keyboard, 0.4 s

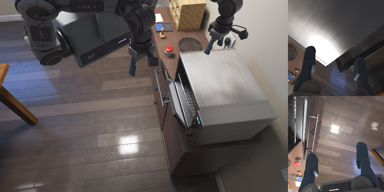R -9 448 437, 0 100 0, -77 0 -63, 72. L 297 502 603, 0 100 0, -77 0 -63, 72. Base. Camera 1712, 0 82 57, 100 0 0

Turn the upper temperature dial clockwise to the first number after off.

B 34 -12 3.3
